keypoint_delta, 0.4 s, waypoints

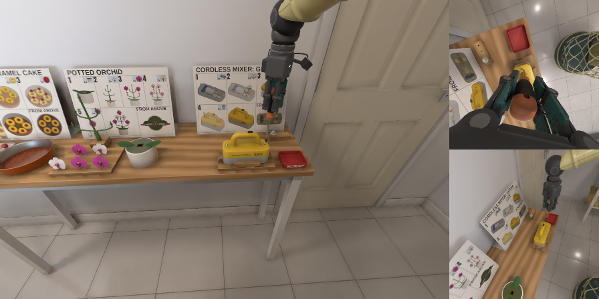R 157 264 588, -1 100 0, -51 -1 -86, 30. Camera 514, 0 61 79, 100 0 0

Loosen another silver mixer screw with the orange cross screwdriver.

R501501507504499488498499515
